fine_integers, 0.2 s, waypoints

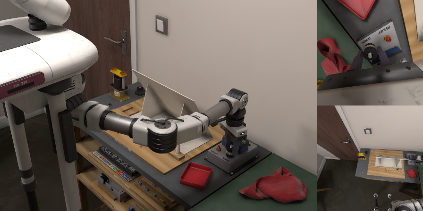R 709 -376 93, 0 0 -100, 37 93 0, 42. Base. Camera -409 -1055 1018, 63 60 -50, 69 -72 0
70867,-37600,9275,-5863,-30859,-6,4177,0,0,0

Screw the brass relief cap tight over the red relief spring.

70798,-37527,10675,-5862,-30858,3,4877,1,4,6
